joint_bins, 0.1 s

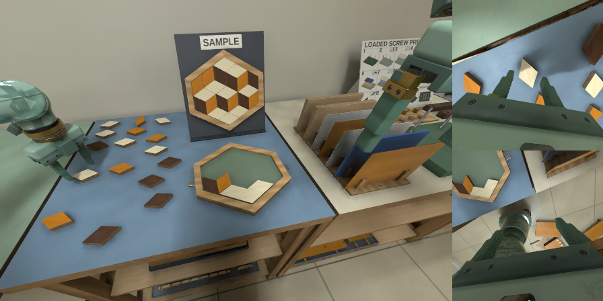R joints 151 60 -94 121 -103 136 -164, 379 -256 280, 0 0 -100, 0 -100 0, 110. L joints 123 55 -119 83 129 -93 116, 583 396 40, -1 1 -100, 90 -43 -1, 55. Torso joints 184. Base. Camera 222 -6 421, 73 -5 -68, -7 -100 0

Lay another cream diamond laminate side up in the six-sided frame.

128 128 128 128 128 128 128 255 125 128 128 128 126 131 127 128 128 128 128 128
